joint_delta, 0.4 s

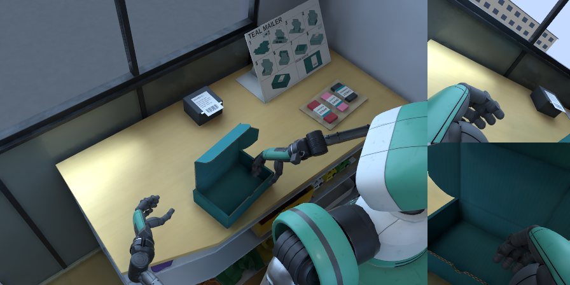R joints 69 39 -92 112 43 -40 66, 409 60 106, -17 38 -91, 88 48 3, 40, tips 14 19 125, 21 75 125, 4 75 125, -12 75 122, -27 77 110. L joints -20 35 30 97 111 -48 1, 434 401 141, 40 -86 -33, -91 -42 1, 48, tips 15 -15 124, 21 -78 126, 4 -78 125, -13 -79 122, -27 -81 110. Torso joints 300. Base. Camera -179 516 1205, 56 -26 -78, -43 -90 0

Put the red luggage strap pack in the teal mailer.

R537512507570474382531510t501494500i500506500m500506500r500506500l500506500 L500500500500500500500501t500500501i500500500m500500500r500500500 B500500500
